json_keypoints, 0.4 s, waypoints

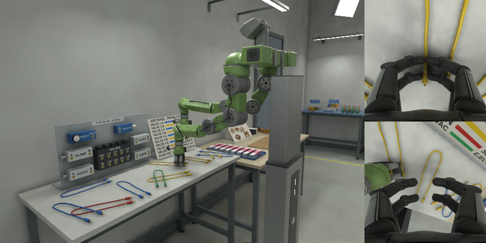R 604 -2 163, 0 0 -100, 47 -88 0, 27, tips 18 -21 131, 18 21 131, -18 21 131, -18 -21 131. L 541 134 2, 0 -1 -100, 47 -89 1, 0, tips 18 8 132, 18 -7 132, -18 -12 130, -18 12 130. Base. Camera -544 1364 578, 64 -75 -16, -76 -65 -2
{"right": {"points": [604.0, -1.6, 282.7, 593.0, 18.7, 162.6, 615.1, -22.4, 162.7], "thumb": [18.4, -21.4, 130.9], "index": [18.4, 21.3, 130.9], "middle": [-18.4, 21.3, 130.9], "ring": [-18.4, -21.1, 130.5]}, "left": {"points": [541.0, 134.8, 121.8, 545.8, 125.0, 1.9, 536.5, 142.7, 1.8], "thumb": [18.4, 8.2, 131.6], "index": [18.4, -6.9, 131.8], "middle": [-18.4, -11.7, 130.0], "ring": [-18.4, 12.4, 130.2]}, "base": [0.0, 0.0, 0.000]}

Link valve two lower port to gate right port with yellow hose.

{"right": {"points": [603.6, 0.0, 280.3, 592.6, 20.3, 160.3, 614.7, -21.0, 160.4], "thumb": [18.4, -21.4, 130.5], "index": [18.4, 21.3, 130.1], "middle": [-18.4, 21.3, 130.1], "ring": [-18.4, -20.7, 130.5]}, "left": {"points": [540.5, 138.0, 140.9, 545.5, 128.3, 21.0, 536.5, 146.2, 20.8], "thumb": [18.4, -1.8, 124.6], "index": [18.4, 7.6, 121.7], "middle": [-18.4, 0.8, 123.2], "ring": [-18.4, -0.2, 123.3]}, "base": [-0.2, 0.2, 0.000]}
